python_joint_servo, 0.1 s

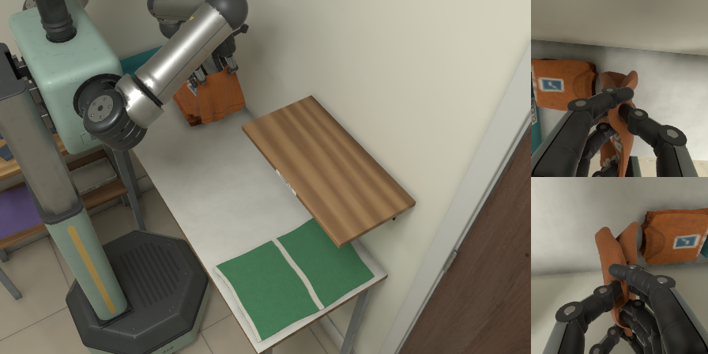R joints 116 -4 -106 114 -70 3 117, 415 77 1045, 27 1 -96, 0 100 1, 1, tips 0 -4 143, 23 -3 144, 0 14 148, -23 3 146. L joints 116 20 -116 109 -66 9 -92, 517 79 1043, 15 0 -99, 1 -100 0, 4, tips 0 7 144, 23 6 143, 0 -14 147, -23 0 146. Torso joints 796. Base. Camera -76 -1093 2130, 33 53 -78, 85 -52 1
right.servo_j([2.028, -0.068, -1.844, 1.987, -1.226, 0.049, 2.038])
right.gripper.move(0.001)
right.move_thumb(0.000, -0.004, 0.143)
right.move_index(0.023, -0.003, 0.144)
right.move_middle(0.000, 0.014, 0.148)
right.move_ring(-0.023, 0.003, 0.146)
left.servo_j([2.029, 0.353, -2.029, 1.909, -1.155, 0.158, -1.607])
left.gripper.move(0.004)
left.move_thumb(0.000, 0.007, 0.144)
left.move_index(0.023, 0.006, 0.143)
left.move_middle(0.000, -0.014, 0.147)
left.move_ring(-0.023, 0.000, 0.146)
torso.move(0.796)
base.move(0.000, 0.000, 0.000)

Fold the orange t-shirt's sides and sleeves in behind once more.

right.servo_j([2.026, -0.113, -1.837, 1.946, -1.232, 0.050, 2.044])
right.gripper.move(0.000)
right.move_thumb(0.000, 0.005, 0.138)
right.move_middle(0.000, 0.003, 0.144)
right.move_ring(-0.023, -0.001, 0.144)
left.servo_j([2.036, 0.390, -2.040, 1.928, -1.157, 0.151, -1.629])
left.gripper.move(0.000)
left.move_thumb(0.000, -0.002, 0.139)
left.move_index(0.023, 0.007, 0.143)
left.move_middle(0.000, -0.004, 0.144)
left.move_ring(-0.023, 0.003, 0.144)
